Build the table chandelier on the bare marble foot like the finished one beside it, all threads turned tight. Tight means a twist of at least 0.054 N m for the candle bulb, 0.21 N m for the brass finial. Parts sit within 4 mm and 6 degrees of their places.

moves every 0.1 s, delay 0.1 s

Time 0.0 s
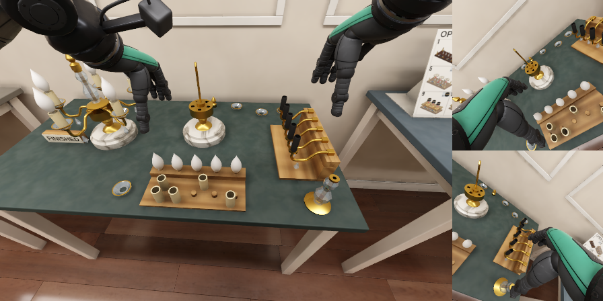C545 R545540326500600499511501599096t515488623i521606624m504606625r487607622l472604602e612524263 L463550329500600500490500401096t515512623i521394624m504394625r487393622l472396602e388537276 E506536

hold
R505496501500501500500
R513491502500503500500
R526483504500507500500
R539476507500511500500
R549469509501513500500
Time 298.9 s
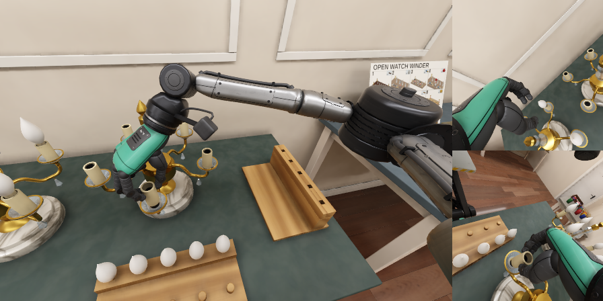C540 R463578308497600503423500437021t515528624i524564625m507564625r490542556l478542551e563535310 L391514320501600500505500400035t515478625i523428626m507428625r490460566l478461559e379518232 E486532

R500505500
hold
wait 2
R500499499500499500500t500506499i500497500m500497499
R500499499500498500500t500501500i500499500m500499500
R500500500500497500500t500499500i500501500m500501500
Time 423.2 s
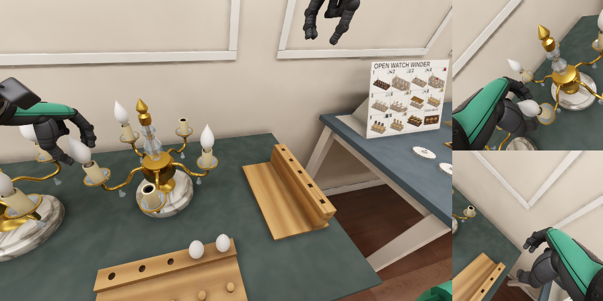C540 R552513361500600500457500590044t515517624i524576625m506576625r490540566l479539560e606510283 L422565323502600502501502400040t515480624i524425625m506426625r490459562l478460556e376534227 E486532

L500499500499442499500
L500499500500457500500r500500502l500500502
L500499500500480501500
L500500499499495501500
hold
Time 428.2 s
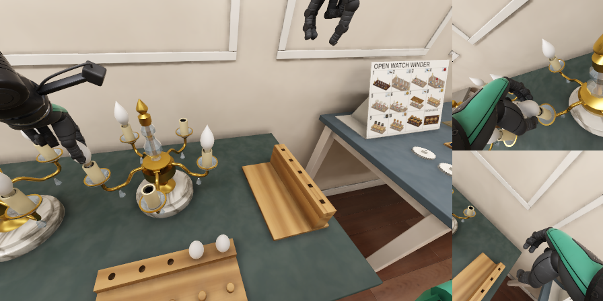C540 R551514361500600500457500590044t515517624i524576625m506576625r490540566l479539560e606510282 L422566323503600501562499422032t515477624i524430626m506430626r490460566l479461559e380531240 E486532

L500500500500525500500t500496499i499503499m500502499
L500500500501545500500t501491498i500505498m500505498r500500497l500500498
L500500499502556500500t501487497i500507498m500507498e488504463
L500500499502558501500r500500497l501500497
L500500500502557500500t500487497i499507499m499507498r500500497
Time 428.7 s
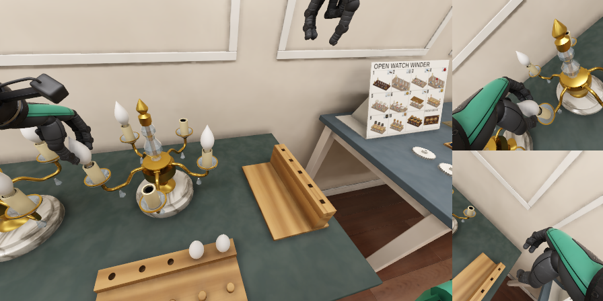C540 R552514361500600500457500590044t515517624i524576625m506576625r490540566l479539560e606510283 L422566323502600501504501400028t515475624i524432625m507432625r490460563l479461557e376533229 E486532

L500500500502556500500r500500497l501500498
L500499500502556500500r500500497l500500498
L499499500502558500500r500500497l500500498
L499500500501558499500e512505536
L500500500501558500500i499508498r500499498l500499498
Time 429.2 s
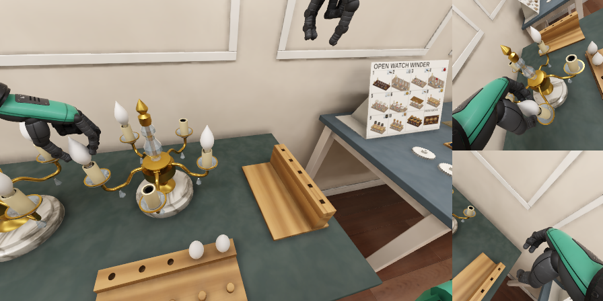C540 R551514361500600500457500590044t515517624i524576625m506576625r490540566l479539560e606510282 L422566323502600502418502443028t515475624i524431625m506432625r490460559l479461554e377536231 E486532

L500499500501558500500
L500499500501556500500e526497546
L500499500501538500500r499499499l500499499
hold
hold
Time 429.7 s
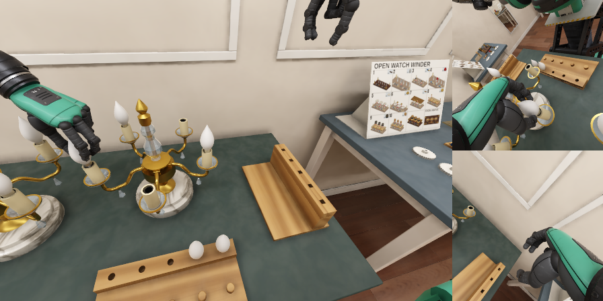C540 R552514361500600500457500590044t515517624i524576625m506576625r490540566l479539560e606510282 L422566323503600501403503523028t515475624i524432625m506432625r490459557l479459552e387536252 E486532

L499499499500500500500r500499499l500499499
hold
hold
L500498500500499501500t501490498i499506499m500506498r500499500
L500498499501494501500t500496499i500502499m500502499
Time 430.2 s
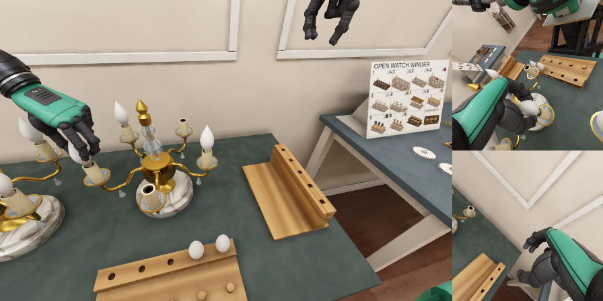C540 R551514361500600500457500590044t515517624i524576625m506576625r490540566l479539560e606510282 L422566323503600501403503523028t514475624i524432625m506432625r490458556l478458551e388536253 E486532

L500498499500475500500t500501500i500499500m500499500r500501500
L499499499499455499500t500501500m500499500r500501500
L499499499499444499500t500501500i500498500m500498500
L500500499499442499500t500502500i500498500m500498500e479495452
L501500499499442499500t500504500i500496500m500496500
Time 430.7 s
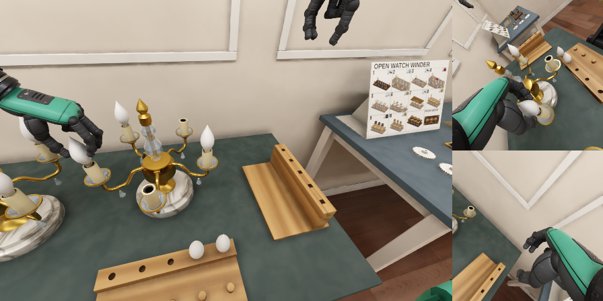C540 R551514361500600500457500590044t515517624i524576625m506576625r490540566l479539560e606510283 L422566323502600501408502462032t514476624i524430625m506429625r490459556l478458551e380537240 E486532

L501500500500443499500
L501500500500445499500r500500501l500501501
L501499500500446499500t501501500r500501502l500500503
L501499500499445499500r500501506l500501503
L500500500499443499500t501501500m501500500r500501504l501502505
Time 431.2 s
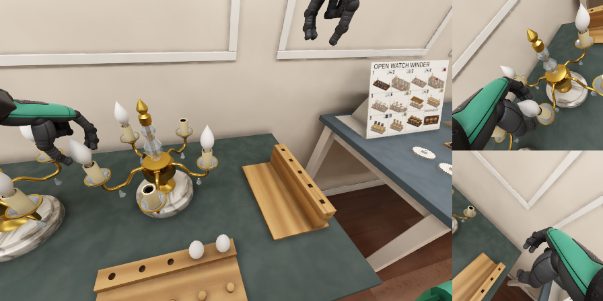C540 R552514361500600500457500590044t515517624i524576625m506576625r490540566l479539560e606510283 L422566323502600502481502402039t514480624i524426625m506426626r490459558l478458553e375534226 E486532

L500499500499442499500r500500503e509492529
L500499500499442499500r500500502l500500503
L501499500500458500500r500500502l500500502
L500500500500480501500r500500502l500500502
L499500500499495501500r500500502
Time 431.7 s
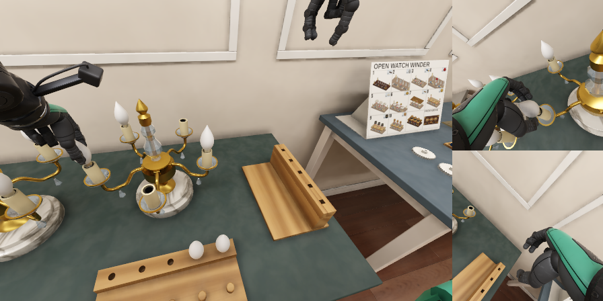C540 R551514361500600500457500590044t515517624i524576625m506576625r490540566l479539560e606510282 L422566323503600503562501422040t515481624i524426625m507426626r490460563l478460558e379531238 E486532

L500500499r500500502
Li500501500m500502500r500500502l501501501
L501500500499501500500t500496501i500505500m500506500
L501501500499502500500
L500501500499503500500t500495500i500505500m500504500
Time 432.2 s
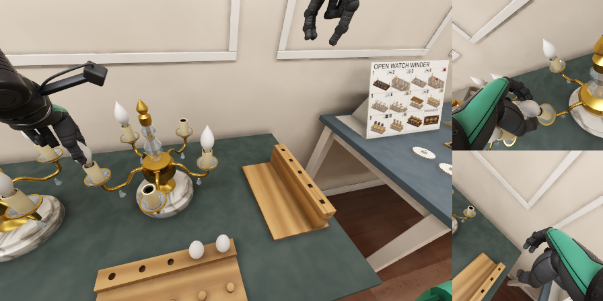C540 R551514361500600500457500590044t515517624i524576625m506576625r490540566l479539560e606510283 L422566323502600502563500423037t515480624i524428625m507428626r490460566l479461560e380531240 E486532

L500500499500504500500t500498500i499501500
L500500500500518500500t500495499i499502500m500503499r500500499l500500499
L500500500500539500500t500490498i499504499m500505498r500500497l500500497e489501471
L500501499501553500500l501500497
L500500499502558500500t501489497i500504498r500500497
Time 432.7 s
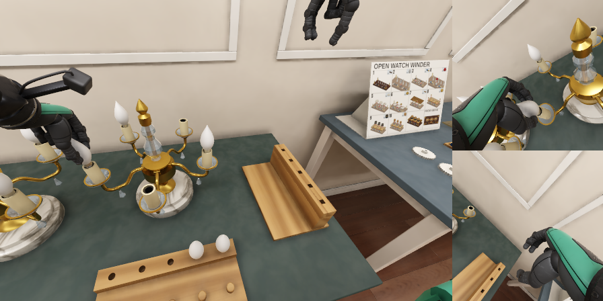C540 R552514361500600500457500590044t515517624i524576625m506576625r490540566l479539560e606510282 L422566323502600500530500405029t515476624i523432625m507432625r490460564l479461558e378532234 E486532

L500500499502557499500t501489497i500505498m500505498r500500497l501500497
L500500500501556499500t501488497i499506499m499506498r500500497
L500500501501556500500r500500497l500500498
L500500501502557500500t500489497r500500497l500500498
L500499500502558499500t500487497i499507498m500507498l500499498e510504531
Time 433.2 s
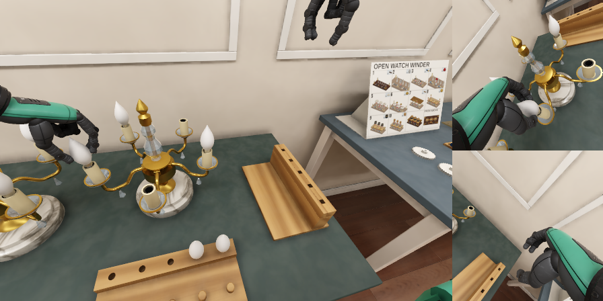C540 R551514361500600500457500590044t515517624i524576625m506576625r490540566l479539560e606510283 L422566323501600500444501417028t516475624i523432625m506432625r491460560l479461554e376535228 E486532

L500499500502559499500
L500499500502559500500r499499498l500499499
L500500500502558501500
L500499500501543501500e522496537
L500499500500521500500r500498499l500499499
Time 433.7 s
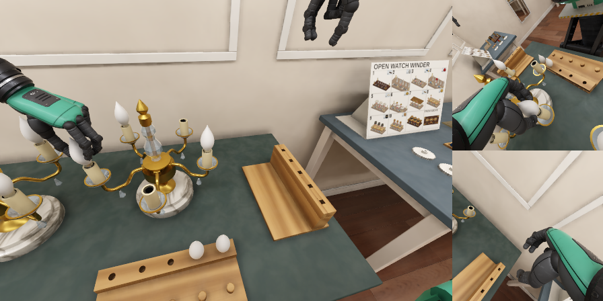C540 R551514361500600500457500590044t515517624i524576625m506576625r490540566l479539560e606510282 L422567323503600502401503513028t515475624i523432625m506432625r490460557l479460552e385537248 E486532

L500499499500506501500
hold
Lt499488497
L499499500500499500500t500494499i500503499m500503499
L499499500500498500500t501500500i500499500m500499500
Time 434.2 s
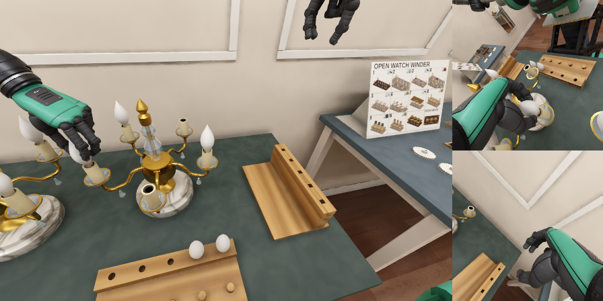C540 R552513361500600500457500590044t515517624i524576625m506576625r490540566l479539560e606510282 L422566323502600501403502524028t515475624i523432625m506432625r490458556l478459551e388536253 E486532

L499499500500483500500t501501500
L499499499500462500500t500502500i500498500m500499500
L499499499499447500500t500502500i500498500m500498500e475500454
L500499499499442499500t500503500i500497500m500497500
L501500499499442499500t500503500i500497500m500497500
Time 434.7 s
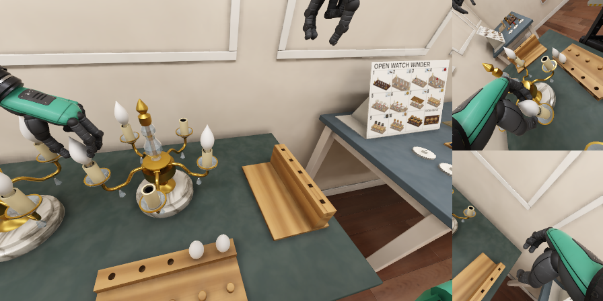C540 R551513361500600500457500590044t515517624i524576625m506576625r490540566l479539560e606510283 L422566323501600501405502469034t515478624i524429625m506429625r490458556l478459551e381536242 E486532

L501500499500443499500m500497500r500501501l500500501
L501500500500445499500r500500503l500500503
L501499500500446499500t500501500r500501503l500501503e496491484
L500500500499446499500r500501507l501502505
L500499500499444499500i500499500l500501503
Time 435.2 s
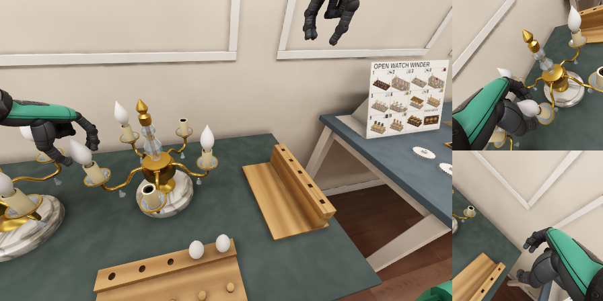C540 R552514361500600500457500590044t515517624i524576625m506576625r490540566l479539560e606510283 L422567323502600501464502407039t515480624i524426625m506426625r490459559l478459554e375534226 E486532

L500499501499442499500l500500503
L501499501499441499500r500500502l500500502
L501499500499450500500r500500502e513492536
L500499500499471501500
Ll501500501
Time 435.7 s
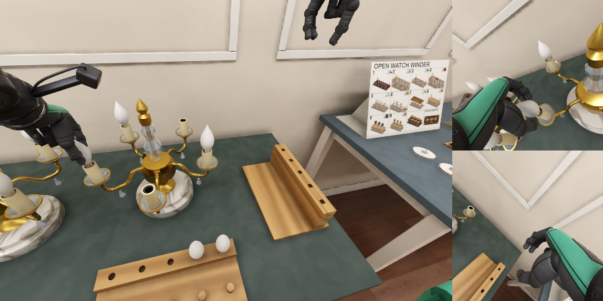C540 R551514361500600500457500590044t515517624i524576625m506576625r490540566l479539560e606510282 L422566323503600502556500417040t515481624i524425625m506426625r490460565l478460558e379531237 E486532

hold
L500500499500500500500
hold
L500500500
L500500500t500496500i500503500m500505500
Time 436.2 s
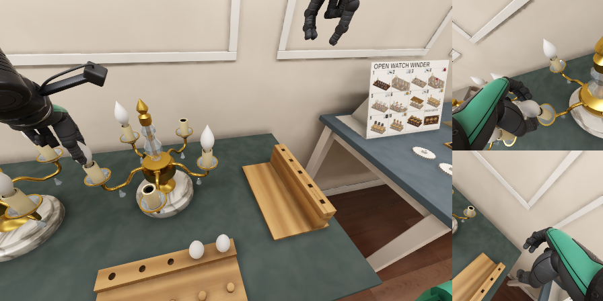C540 R551514361500600500457500590044t515517624i524576625m506576625r490540566l479539560e606510283 L422566323502600502564500423040t515481624i524425625m506426625r490460566l479460559e380530240 E486532

L500500500500501500500t500495500i500504500
L501501500500502500500i500504500m501505500
L501500500500503500500t500496500i500504500m501503500
L500500500500511500500t500499500i500499500m500501500
L500500500500531500500t500495499i500501500m500503499r500500499l500500499
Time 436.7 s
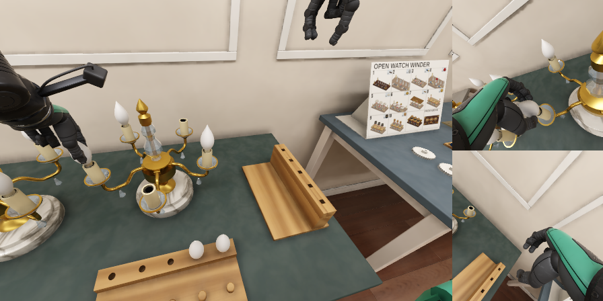C540 R551514361500600500457500590044t515517624i524576625m506576625r490540566l479539560e606510283 L423566323502600502561500420031t515476624i524430625m507431626r490460566l479460559e380530240 E486532

L500501500500549500500t501489497i499504499m500505498r500500497l500500497
L500501500501557500500t501487497i499506499m500506498
L500500500502557500500m500506498r500500497l501500498e493503475
L500500500502556500500t501487497i500505499m500508498r500500497l501499498
L500500500502556500500r500500497l500499498
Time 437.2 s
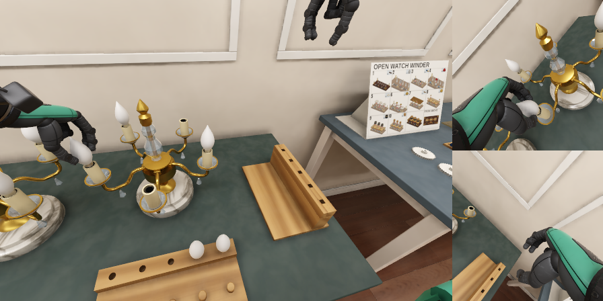C540 R551514361500600500457500590044t515517624i524576625m506576625r490540566l479539560e606511283 L423567323502600501479501402028t516475624i523431625m506432625r490460563l479460556e376533227 E486532

L500500501502556500500t500487497r500500497l500500498
L500500501501556500500r500500497l500500498
L500500501501556500500
L501500500501557500500r500499498l500499498e518504544
L500500500502558500500
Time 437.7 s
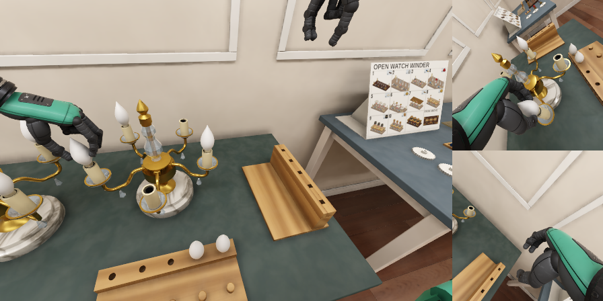C540 R551514361500600500457500590044t515517624i524576625m506576625r490540566l479539560e606510283 L422567323502600502407503463028t516475624i524432625m507432625r491460558l479460553e379536236 E486532

L500499500501554501500e526497545
L501499500500534501500r499499499l500499499
L501499500500513501500
hold
Lr500499499
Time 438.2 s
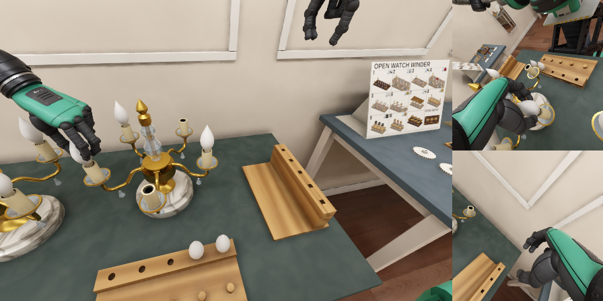C540 R552514361500600500457500590044t515517624i524576625m506576625r490540566l479539560e606510282 L422567323503600502403502523028t516475624i524432625m507432625r490458557l478458551e387536253 E486532

Lt500492498i499502500m499505498
hold
Lt500496499i500501499m500503499
L500499499499498500500t500499500i501500500m501500500
L500500499499484500500t500501500i500499500m501499500
L500500499499462500500t500501500i500498500m500498500
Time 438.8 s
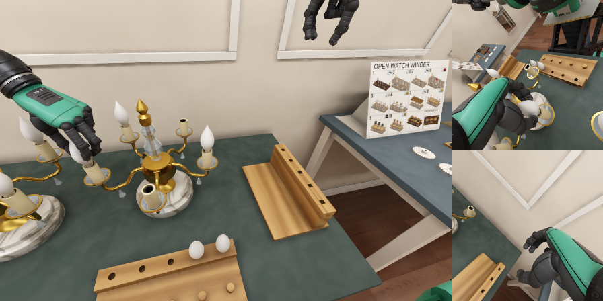C540 R551514361500600500457500590044t515517624i524576625m506576625r490540566l479539560e606510282 L422567323503600502403502523029t516476624i524431625m506432625r490458556l478458551e387536253 E486532

L500500499499447500500t500502500i500498500m500498500e475499455
L500499499499442499500t500503500i500497500m500496500
L500499499499442499500i500497500m500496500r500501501l500500501
L501499499499443499500t500502500r500501502l500501501
L501499500500445499500r500502506l501502505
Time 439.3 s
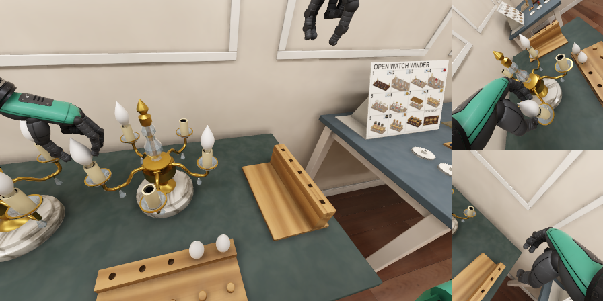C540 R551514361500600500457500590044t515517624i524576625m506576625r490540566l479539560e606510283 L422567323502600500419502441037t515479624i524427625m507427625r490458556l478458551e378535234 E486532

L501500500500446499500t500501500i500499500r500501505l500501503e496490483
L500499500499446500500l500501505
L500499500499444500500r500500502l500501504
L500499500499442500500r500500502l501501503
L500499501499441500500r500500502l501501502
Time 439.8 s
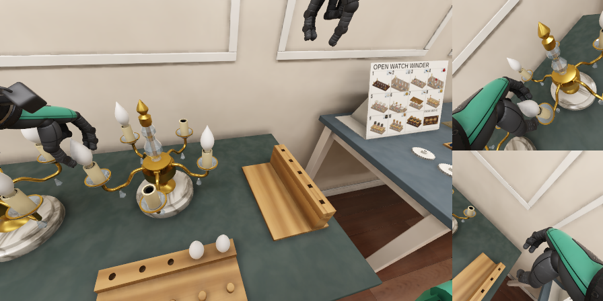C540 R551514361500600500457500590044t515517624i524576625m506576625r490540566l479539560e606510283 L422567323502600501502501400040t515480624i524426625m507426626r490460562l478460557e376532228 E486532

L500499501499450500500r500500502
L500500500500471500500r500500502
L500500499
hold
hold
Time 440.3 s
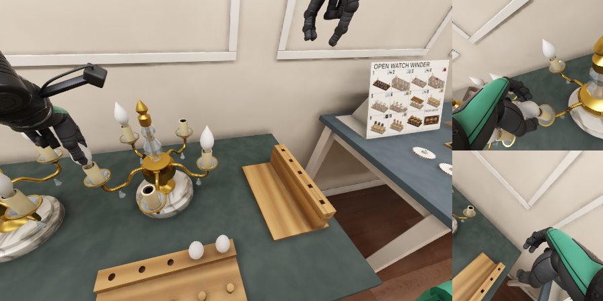C540 R551514361500600500457500590044t515517624i524576625m506576625r490540566l479539560e606510282 L422567323503600502563500423040t515480624i524426625m507426626r490460566l479461559e380530239 E486532

hold
Lt500499500i500501500m500502499
L501500500499502501500t500495500i500504500m500506499
Lm500505500
L500500500500506500500t500496500i500504500m500504500
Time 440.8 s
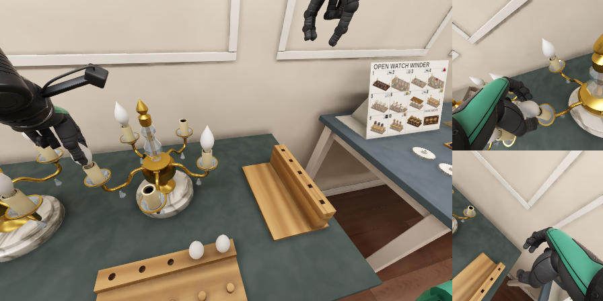C540 R551514361500600500457500590044t515517624i524576625m506576625r490540566l479539560e606510282 L422567323502600501563500422036t515479624i524427625m507428625r490460566l479461559e380530240 E486532

L500500500500525500500t500499500i500501500m500499500e491500479
L500500500500545500500t500496499i499501500m500502499
L500500499501555500500t500491498i499503500m499504499r500500497l500500498
L499500499502558499500t501487497i499505499m499506498l501500497
L499500500502557499500m500506498r500500497
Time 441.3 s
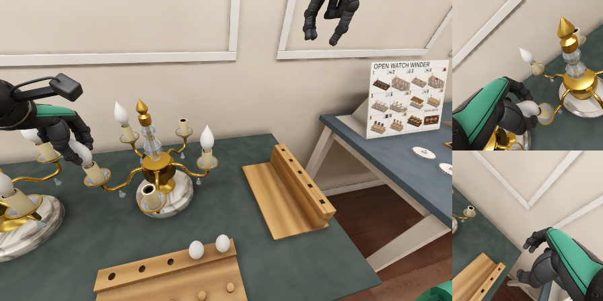C540 R552514361500600500457500590044t515517624i524576625m506576625r490540566l479539560e606510283 L423567323502600500515500401030t516475624i523431625m506431625r490460565l479461559e377532230 E486532

L500499501502556500500t500488497i500506498m500508498r500500497l501499497
L500499501502556500500i500506499r500500497e503503512
L500499500502556499500r500500497l500500498
L500500500501556499500i499504499r500500497l500500498
L500500501501557500500
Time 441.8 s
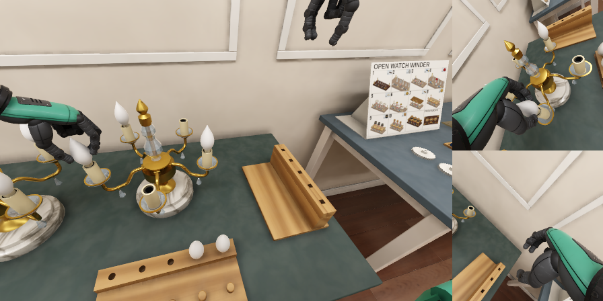C540 R551514361500600500457500590044t515517624i524576625m506576625r490540566l479539560e606510283 L422567323501600501426502433028t516474624i524432625m506431625r490460560l479460555e377534231 E486532

L500499501501558500500t499488497r500499498l500499498e522501547
L500499500501557500500
L501499500501540500500
L501499500500518500500r499499499l500499499
L500500499500504501500
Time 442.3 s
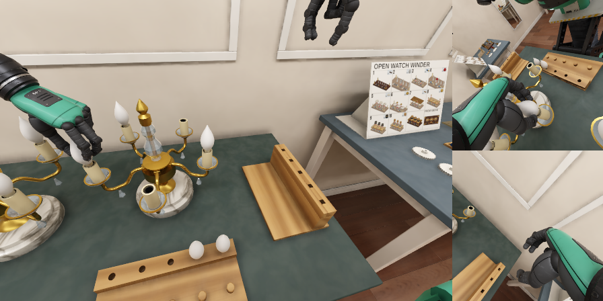C540 R551514361500600500457500590044t515517624i524576625m506576625r490540566l479539560e606510282 L422567323503600501402503519028t516474624i523432625m506432625r491459557l479460552e387536251 E486532

L500500499
Lr500498499l500499499
Lt499490498m500506498r500499499
L500500500500499500500t500496499i500502500m500503499
L500500500500497500500t500501500i500499500m500499500r500501501l500501501
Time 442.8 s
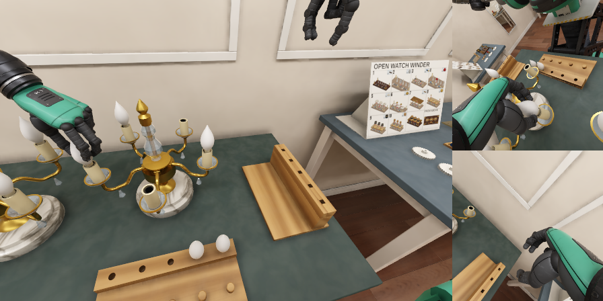C540 R551514361500600500457500590044t515517624i524576625m506576625r490540566l479539560e606510283 L422567323502600501403502523028t516474624i523432625m506431625r490457556l478458551e388535253 E486532

L500500500500480500500t500501500r500501501
L500500500499458500500t500501500i500498500m500498500e479500466
L500500499499445499500t500501500i500497500m500497500
L500499498499442499500t500503500i500497500m500496500
L501499499499442499500e484494458
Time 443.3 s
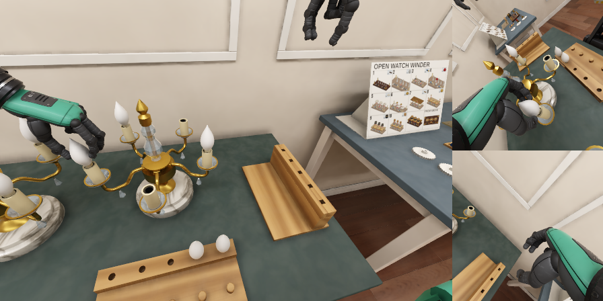C540 R551514361500600500457500590044t515517624i524576625m506576625r490540566l479539560e606510282 L422567323502600501406502465034t515477624i524429625m506428625r490458557l478459552e381536241 E486532

L501499500499443499500m500498500r500501502l501500501
L501500500500445499500i500499500l500500503
L501500500500447499500t500501500i500499500r500501505l500501503
L500500500499446499500i500499500l501503504
L500499500499445499500l501502503e503493512
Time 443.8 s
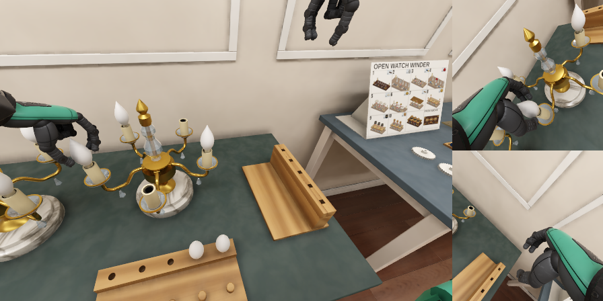C540 R552514361500600500457500590044t515517624i524576625m506576625r490540566l479539560e606510283 L423567323502600501477502403039t515480624i524427625m506426625r490460561l478460555e376533226 E486532

L500499500499444500500t500501500i500499500r500500502l501501503
L500499500499443500500r500500502
L500499501499452500500r500500502e514491536
L500499501499473501500r500500502l500500501
L500499500499491501500r500500502
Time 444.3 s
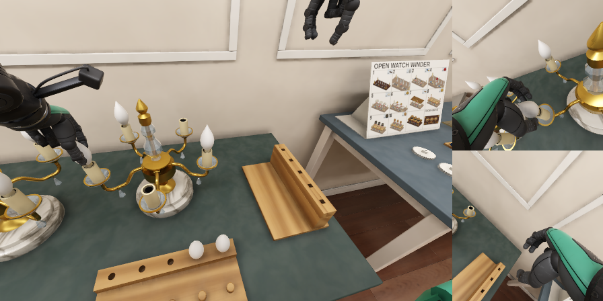C540 R551514361500600500457500590044t515517624i524576625m506576625r490540566l479539560e606510282 L423567323503600502561500421040t515481624i524426625m506426625r490460564l479462558e379530238 E486532

Ll500499501
L499500499
hold
Lt500498500i500501500m500502500
L500501499500501500500t500496500i500504500m500505500
L500501498500502500500t500496500
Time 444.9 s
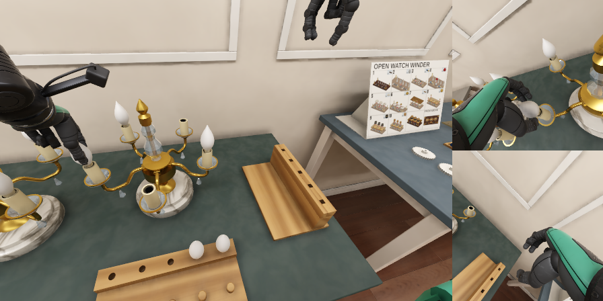C540 R551514361500600500457500590044t515517624i524576625m506576625r490540566l479539560e606510283 L423567323502600502564500423040t515481624i524426625m506426625r490460566l479461559e381529240 E486532

L499500499500503500500t500496500i500504500m500505500
L500500500500506500500t500497500i500504500
L500500500500523500500t499500500i500499500m501500500
L500500499501542500500t500495499i499500500m500502499r500500499l500500499
L500500499502553500500t501490498i499503499m500504498r500500497l500500497
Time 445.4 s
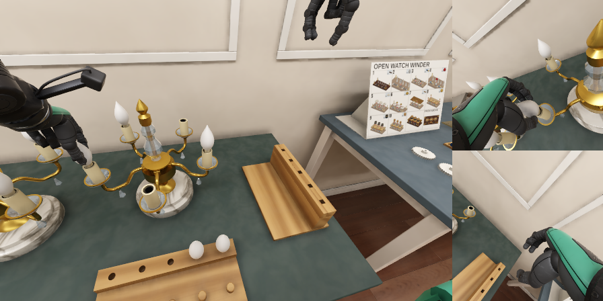C540 R551514361500600500457500590044t515517624i524576625m506576625r490540566l479539560e606510282 L422567323502600501552500414031t515477624i524431625m506431625r490460566l479461559e379530236 E486532

L500500499502556500500t501487497i499505499m500506498l501500497
L500500500501555500500i500505499m500507498r500500497e496504485
L500500501501554500500i500507499m500508498r500500497l501499498
L500500501502554500500r500500497l500500498
L500500500502554500500i499506499r500500497l500500498
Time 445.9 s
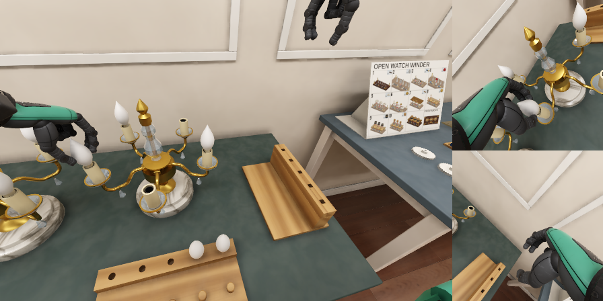C540 R552514361500600500457500590044t515517624i524576625m506576625r490540566l479539560e606510283 L422567323502600501469501405028t516474624i523431625m506432625r490460562l479461556e376533226 E486532

L500500500502555500500t501488497r500500497l500500498e509504530
L500500500501557500500
L500499500502558500500r500499498l500499498
L500500500502558501500e525501549
L500499500501546501500
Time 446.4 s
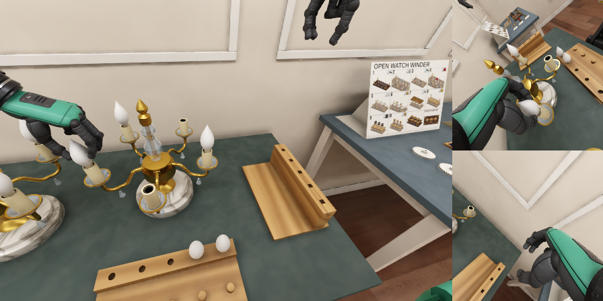C540 R551514361500600500457500590044t515517624i524576625m506576625r490540566l479539560e606510282 L422567323503600502402503482028t516475624i523431625m506432625r490460558l479460553e381535242 E486532

L500499499500524501500r499499499l500499499
L499499499500507500500
L499499499
Lt499488498r500498499
L499499499500499501500t499494499i500503499m500503499r500499500
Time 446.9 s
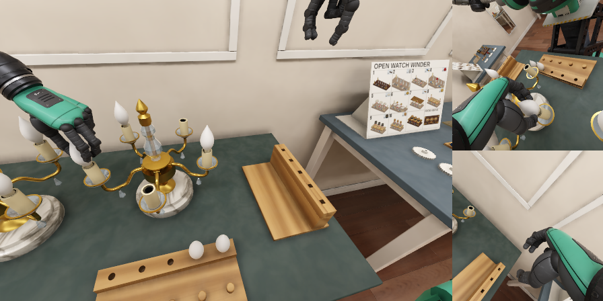C540 R551514361500600500457500590044t515517624i524576625m506576625r490540566l479539560e606510282 L422567323503600502403503524028t516475624i523431625m506433625r490459557l478458551e387535252 E486532

L499498499500498501500t501500500i501500500m500501500r500501500
L499498499501497501500t500501500i500499500m500499500
L499499499501497500500t500502500i500498500m500499500
L499499499500485500500t500502500i499498500m500498500
L500500499499465499500t500503500i500497500m500498499e482499470
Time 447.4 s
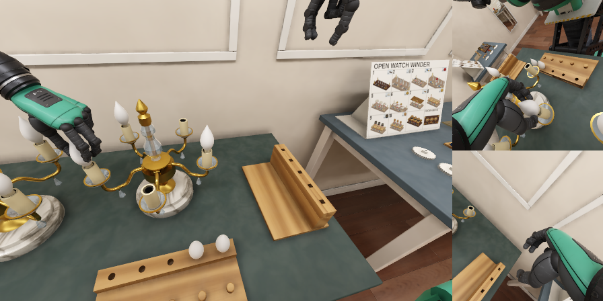C540 R551514361500600500457500590044t515517624i524576625m506576625r490540566l479539560e606510282 L422567323502600502402502520031t516476624i524429625m506430626r490459556l478458551e386535251 E486532

L500500499499449499500i500498500m500497499
L500500498499443499500m500497500r500500501l500500501
L500500498499442499500t500502500i500499500m500497500r500500503l500501501
L501499500499443499500t499502500r500501504l501502505e488493463
L501499500500445499500r500499505l500501504
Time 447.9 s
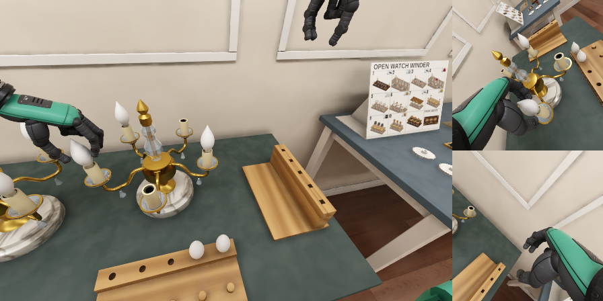C540 R551514361500600500457500590044t515517624i524576625m506576625r490540566l479539560e606510283 L422567323501600501413502451037t516479624i524427625m506427625r490459557l478459552e377535233 E486532

L501499500500447499500r500500505
L501500500500447499500r500500504l500500502
L501500500499445499500r500501503
L500499500499442499500l501500502e506491522
L500499501499441499500r500500501
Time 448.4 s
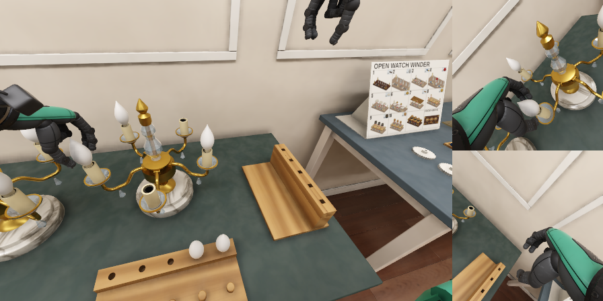C540 R552513361500600500457500590044t515517624i524576625m506576625r490540566l479539560e606510283 L422567322502600502490502400040t515480624i524426625m506425625r490459564l478460557e376532227 E486532

L500499501500448500500l500500502
L500500500500469500500
hold
L499500499499498500500l501501501
hold
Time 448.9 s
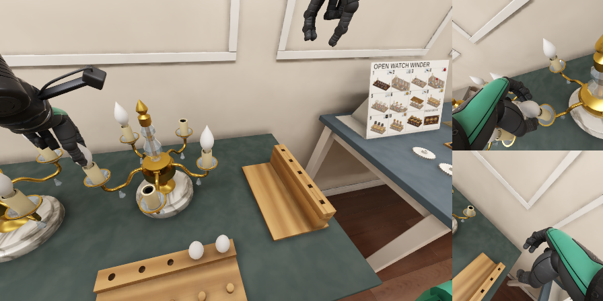C540 R551514361500600500457500590044t515517624i524576625m506576625r490540566l479539560e606510282 L422567323503600503564501423040t515480624i524426625m506425625r490460566l478460559e380529239 E486532

hold
L502500500499502501500t500497500i500503500m500503500
L503500501499503501500t500496500i500505500m500509500
L502500501499503500500t500496500m500506500
L500500500499503500500t500496500i500505500m500505500
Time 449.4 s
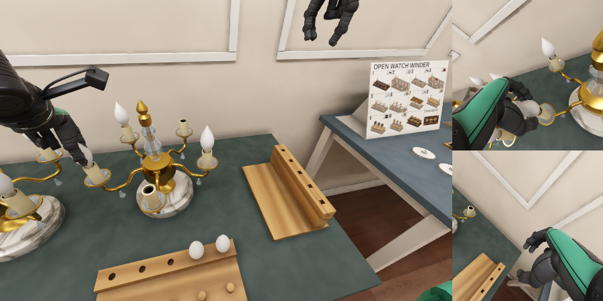C540 R551514361500600500457500590044t515517624i524576625m506576625r490540566l479539560e606510282 L423567323502600502562500422034t515478624i524429625m506429625r490460566l479461560e380529239 E486532

L500500499500503500500i500504500m500499500
L500500499500503500500t500498500i500501500m500501500
L500500499500503500500t500491498i499504499m500505498r500500498l500500498
L500500500500504500500t501484496i499508498m500509497r500500497
L500500500500511500500t501482495i499509498m500510497r500500497l501500497
